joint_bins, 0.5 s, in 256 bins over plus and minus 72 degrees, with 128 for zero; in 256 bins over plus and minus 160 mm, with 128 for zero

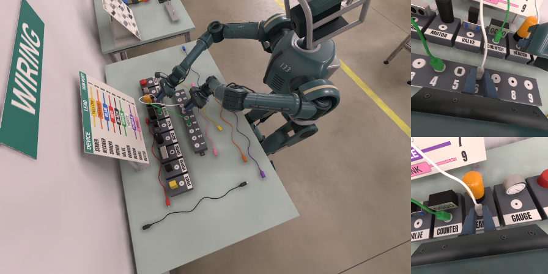R joints 83 26 -99 68 -128 39 52, 707 -126 857, 72 16 -68, 22 -98 0, 15. L joints 101 -6 -126 87 -128 72 122, 554 -31 857, 76 15 -63, 20 -98 1, 15. Torso joints 334. Base. Camera 494 637 1740, -2 -47 -88, -99 13 -5

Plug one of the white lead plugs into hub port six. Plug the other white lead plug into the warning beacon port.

130 129 129 131 129 131 127 69 131 129 130 131 130 130 127 69 128 128 128 128
